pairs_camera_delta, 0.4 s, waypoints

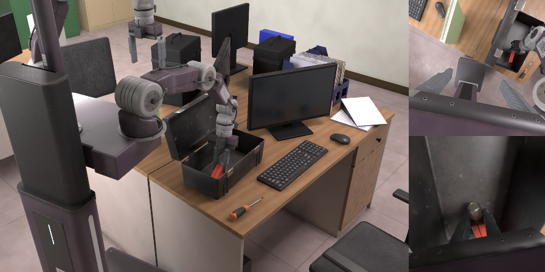R 64 133 1732, -9 96 28, 93 18 -32, 28. L -201 -265 1528, 1 85 52, 88 24 -42, 110. Camera 1058, -1 -85 -52

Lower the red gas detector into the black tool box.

R: position x=+3 y=+8 z=+11 rotation rx=+1.0 ry=+0.2 rz=-0.3 grip=-4 | L: position x=+0 y=+0 z=+0
